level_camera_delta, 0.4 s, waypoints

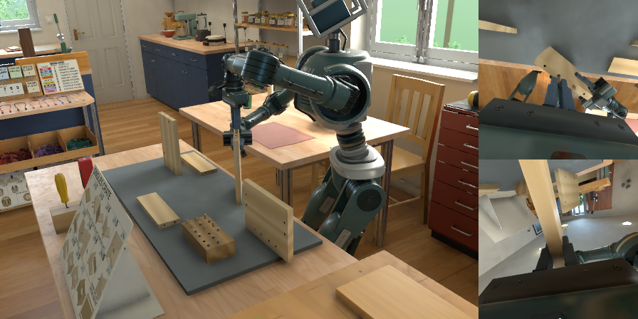R -35 548 1509, -1 1 -100, 100 0 -1, 18. L -33 444 1442, 0 100 0, -41 0 91, 6. Base. Camera 737, -2 37 93, 100 5 0

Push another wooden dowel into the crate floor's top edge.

R500501500501500500483 L498513500500500500494
